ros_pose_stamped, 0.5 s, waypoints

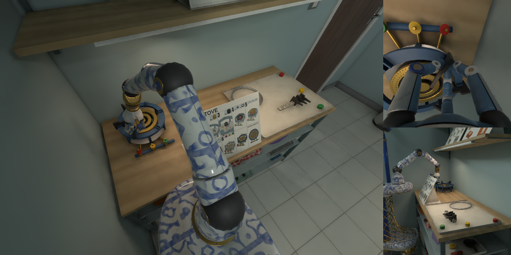R 580 154 933, -6 25 -97, 44 87 20, 3, tips 0 -13 146, 3 5 145, -7 5 144. Base. Camera 7 117 1600, 55 -28 -79, -46 -89 0
pose: {position: {x: 0.5802, y: 0.1536, z: 0.9328}, orientation: {x: -0.221, y: -0.966, z: -0.119, w: 0.057}}
gripper: {position: 0.0028}
thumb: {thumb_x: 0.0000, thumb_y: -0.0131, thumb_z: 0.1458}
index: {index_x: 0.0034, index_y: 0.0053, index_z: 0.1451}
middle: {middle_x: -0.0071, middle_y: 0.0051, middle_z: 0.1441}
base: {forward: 0.0000, left: 0.0000, turn_left: 0.000}

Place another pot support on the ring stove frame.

pose: {position: {x: 0.5775, y: 0.1513, z: 0.9305}, orientation: {x: -0.224, y: -0.968, z: -0.094, w: 0.065}}
gripper: {position: 0.0088}
thumb: {thumb_x: 0.0000, thumb_y: 0.0049, thumb_z: 0.1354}
index: {index_x: -0.0162, index_y: -0.0096, index_z: 0.1282}
middle: {middle_x: 0.0111, middle_y: -0.0064, middle_z: 0.1303}
base: {forward: 0.0000, left: 0.0003, turn_left: 0.000}
